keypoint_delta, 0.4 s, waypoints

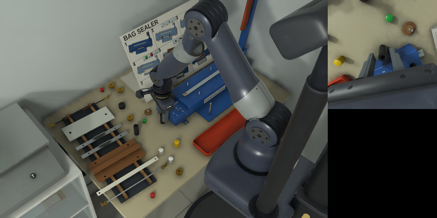R -11 1136 930, 0 100 0, -45 0 89, 36. Base. Camera 1185, 0 76 65, 100 0 0

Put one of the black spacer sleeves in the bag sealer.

R500502500485501532517500468 B500500500
